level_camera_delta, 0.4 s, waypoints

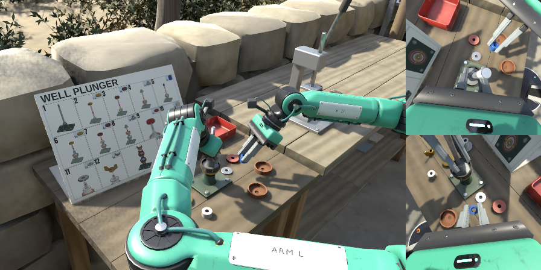R 154 581 806, -54 83 -16, -28 0 96, 20. L 54 559 762, 35 82 45, 79 0 -61, 23. Camera 654, 3 54 84, 100 -5 0

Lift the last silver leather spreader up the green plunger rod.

R505549502500500499490 L500500500500501501488
